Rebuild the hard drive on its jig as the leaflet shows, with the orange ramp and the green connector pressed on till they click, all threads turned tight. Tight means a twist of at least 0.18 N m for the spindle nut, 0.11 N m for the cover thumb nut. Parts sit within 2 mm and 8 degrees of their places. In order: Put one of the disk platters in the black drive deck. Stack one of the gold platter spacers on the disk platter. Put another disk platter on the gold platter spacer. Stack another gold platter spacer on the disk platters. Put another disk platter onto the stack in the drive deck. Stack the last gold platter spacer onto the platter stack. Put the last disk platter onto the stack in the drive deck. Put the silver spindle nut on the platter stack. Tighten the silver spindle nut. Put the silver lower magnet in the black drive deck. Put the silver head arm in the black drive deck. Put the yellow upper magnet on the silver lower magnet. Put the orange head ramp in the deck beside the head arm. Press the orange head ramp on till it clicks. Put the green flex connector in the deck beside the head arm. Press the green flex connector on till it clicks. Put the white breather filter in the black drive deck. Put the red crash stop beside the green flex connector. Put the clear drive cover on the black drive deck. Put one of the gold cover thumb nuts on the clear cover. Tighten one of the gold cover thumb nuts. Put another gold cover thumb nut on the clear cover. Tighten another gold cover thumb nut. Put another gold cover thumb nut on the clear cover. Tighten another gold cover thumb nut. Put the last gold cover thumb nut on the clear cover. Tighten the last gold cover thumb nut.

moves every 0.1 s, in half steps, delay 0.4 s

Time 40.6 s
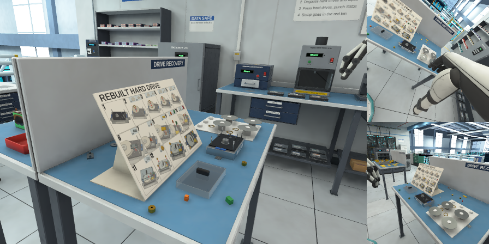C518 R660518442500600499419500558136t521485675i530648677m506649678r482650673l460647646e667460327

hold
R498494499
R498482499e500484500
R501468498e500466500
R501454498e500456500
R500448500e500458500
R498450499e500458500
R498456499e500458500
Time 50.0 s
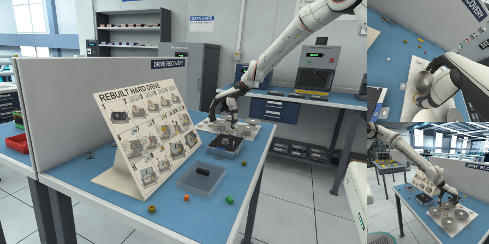C518 R550586511500600500433500574102t521505677i533628678m509629678r486557594l469555585e605463409

Rt500506500i500495500m500495500
Ri500495500
Rt500505500i500495500m500495500
Rt500505500i500495500m500495500
Ri500495500m500495500
Rt500499500i501500500m500495500
Rt500503500i500499500m500499500r500500499l501500499
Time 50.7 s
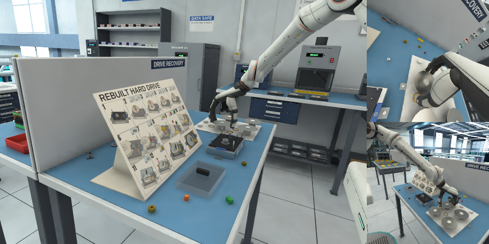C518 R550586511500600500433500574093t522510677i533624678m509624678r486557594l469555585e605463409

Rt500507500i500497500m500499499r500500496l501501496
Rt500508500
R502496497i499496500m500497500r500500496l501501496
R501488498r500500496l501501497
R500478496r500500496l500501497
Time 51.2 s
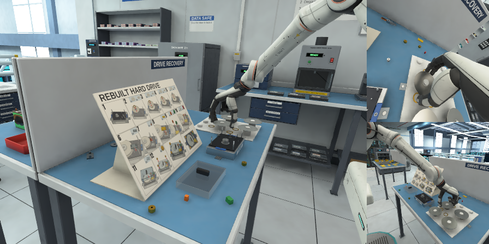C518 R550586511500600500433500574088t522511676i534621678m509620678r486557594l470555584e605463409

R498474485500498500500r500501496l500501497
R497476470500496500500i500496500r500501496l500501497
R495476455498492499500
R495472440498490499500r499501497l500501498
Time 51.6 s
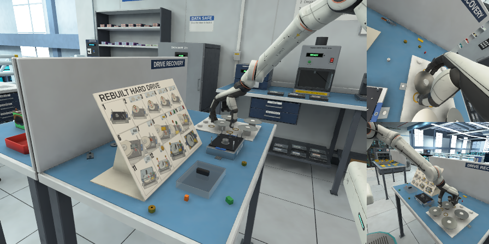C518 R550585511500600500433500574087t521512677i533621678m509620678r486557588l470557579e605463409

R490470421498488499500
R488470405497486498500r499502498
R486472394497484498500
R486476390497484498500
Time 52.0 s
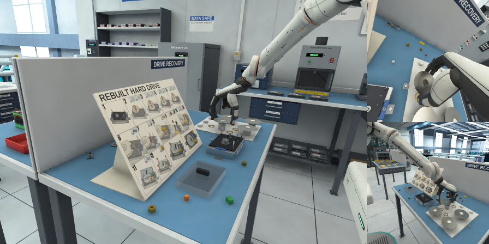C518 R549579504500600500430500571087t521512677i534620678m508620678r486558583l470558575e607456402

R487486388497484501500
R487494388497482501500
R488504391499482502500
R489514401499484502500
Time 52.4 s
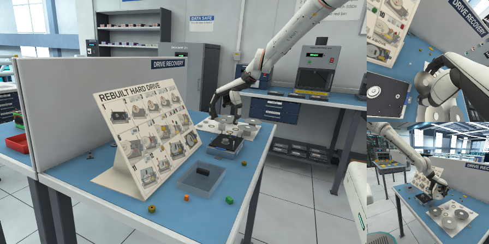C518 R547573484501600500423501564087t521512677i534620678m508620678r486559582l469559574e609447388

R493526428499490502500
R496534457497494501500
R498538480497496501500
R500534493
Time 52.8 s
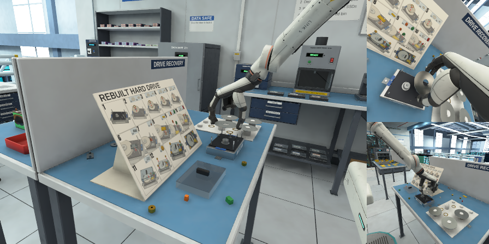C518 R544572463501600501416500555087t521512677i534620678m508620678r486559581l469559574e611441378

R502520497
hold
hold
hold
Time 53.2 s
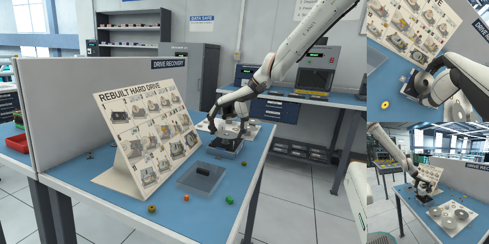C518 R543579453500600501413500550087t521512677i534620678m508620678r486559581l469559574e610441376

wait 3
R501502503
R501504503
R500504500
R500500500
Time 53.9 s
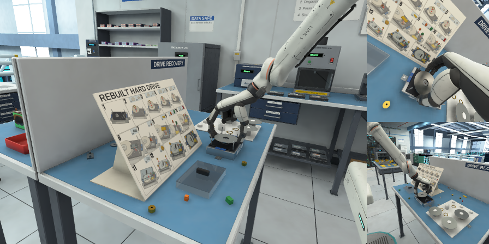C518 R543582452500600500413500550087t521512677i534620678m508620678r486559581l469559574e609442378

R501500498
R501502498
R501506498t501507500
R501506498
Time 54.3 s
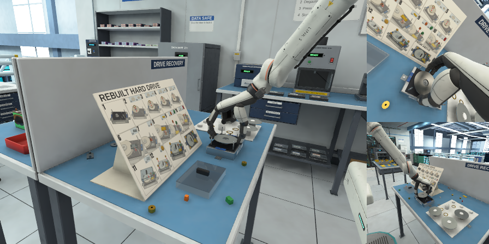C518 R543583453500600500413500550087t521512677i534620678m508620678r486559581l469559574e609442379

R501506498
R500506500
hold
hold
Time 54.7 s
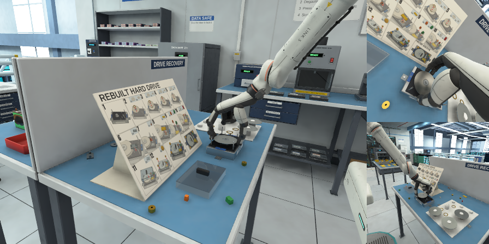C518 R543584453500600500413500550087t522512677i534620678m508620678r486559581l469559574e609443380

hold
hold
hold
Rt500504500i500498500m500499500
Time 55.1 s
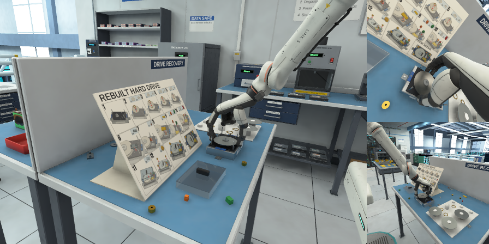C518 R543585453500600500413500550087t522512677i534620678m509620678r486559581l469559574e608443380

Rt499500500i500499500m500499500
Rt500499500i500501500m500501500
Rt500498500i500502500m500502500
Rt500498500i500503500m500503500
Rt500497500i500503500m500504500
Ri500504500m500504500r500499502l500499502
Rr500498506l499500504
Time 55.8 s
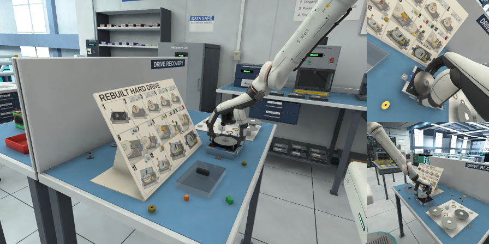C518 R543585453500600500413500550089t522510677i534621678m509621678r486559581l469559574e608443380

Rr500499505l501498507
Rl501499504
Rr500500503l501499503
Rr500500503l500500502
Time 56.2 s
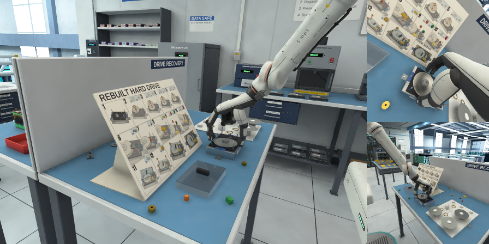C518 R543585453500600500413500550096t521508677i534625678m509625678r486559583l469558575e608443380

R501492498r500500503l500500502
R503484499r500500503l501500502
R503472499r500500503l501499501
R501464498r500500503l501499501
